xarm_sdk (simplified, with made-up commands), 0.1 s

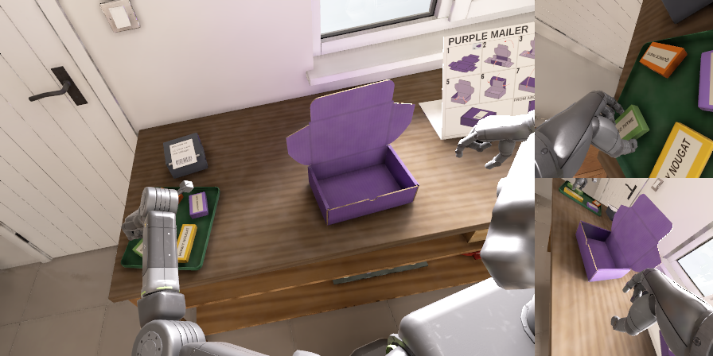R 404 -299 146, 11 7 -99, 79 60 13, 33, tips 15 14 124, 15 80 125, 6 44 74, -10 40 66, -21 39 60. L 606 527 29, -16 21 -97, -79 -62 0, 33, tips 15 -13 124, 15 -77 126, 7 -44 65, -10 -42 58, -22 -41 52. Base. Camera 37 274 770, 65 -12 -75, -33 -93 -14
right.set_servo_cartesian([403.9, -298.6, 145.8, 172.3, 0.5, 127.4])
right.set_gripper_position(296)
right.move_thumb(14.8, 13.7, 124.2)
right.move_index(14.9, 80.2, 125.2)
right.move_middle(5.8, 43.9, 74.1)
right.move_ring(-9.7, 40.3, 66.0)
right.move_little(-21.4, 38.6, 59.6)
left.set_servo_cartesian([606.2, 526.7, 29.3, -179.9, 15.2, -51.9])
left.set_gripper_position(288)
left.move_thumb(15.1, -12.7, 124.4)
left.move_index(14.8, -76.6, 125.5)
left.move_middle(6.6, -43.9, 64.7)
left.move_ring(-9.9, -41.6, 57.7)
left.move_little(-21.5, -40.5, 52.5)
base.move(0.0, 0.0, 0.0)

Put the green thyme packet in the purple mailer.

right.set_servo_cartesian([403.7, -298.8, 146.0, 172.3, 0.5, 127.4])
right.set_gripper_position(295)
right.move_thumb(14.9, 14.3, 124.9)
right.move_index(14.9, 80.0, 125.1)
right.move_middle(5.8, 44.0, 74.2)
right.move_ring(-9.7, 40.3, 66.1)
right.move_little(-21.3, 38.5, 59.7)
left.set_servo_cartesian([605.3, 520.5, 85.0, -180.0, 15.2, -53.4])
left.set_gripper_position(158)
left.move_thumb(16.0, -27.6, 122.5)
left.move_index(16.3, -61.3, 123.2)
left.move_middle(6.6, -44.7, 63.5)
left.move_ring(-9.9, -42.2, 56.4)
left.move_little(-21.5, -41.3, 51.0)
